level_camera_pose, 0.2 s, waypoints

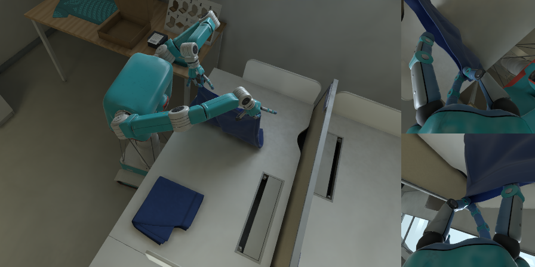R 371 1049 817, 60 79 16, 12 -29 95, 0, tips 0 -3 123, 75 0 122, 0 5 121, -83 0 119. L 71 1048 987, 32 91 -27, -51 -8 -86, 0, tips 0 -5 120, 76 0 121, 0 -12 127, -85 0 118. Base. Camera 1392, 6 84 55, 100 -7 0
R593762454560579516512471595000t500500500i500500500m500500500r500500500 L518762497532591473449492414000t500500500i500500500m500500500r500500500 B500500500

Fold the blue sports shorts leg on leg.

R593762454560579517512471595000t500531471i500500499m500463460r498500499 L518762497532591474449493414000t500474474m500549447
